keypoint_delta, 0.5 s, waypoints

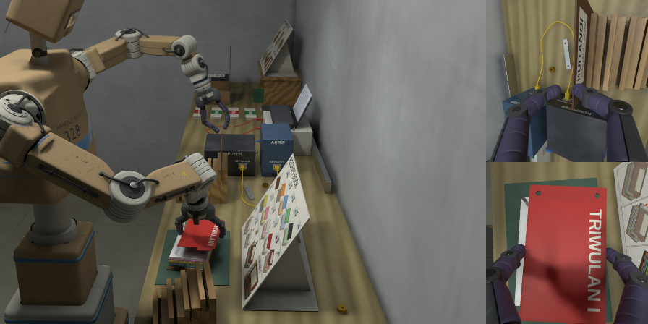R -100 778 1378, 5 88 47, 99 0 -11, 101, tips 0 -61 146, 0 56 147. L -65 616 1853, 41 90 -12, -91 40 -8, 14, tips 0 16 146, 0 -15 147. Base. Camera 859, 1 37 93, 100 -2 0

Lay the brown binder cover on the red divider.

R477507499512496502483498507t500503501i500495500 L500535500495502500503499501t500501500i500500500 B500500500
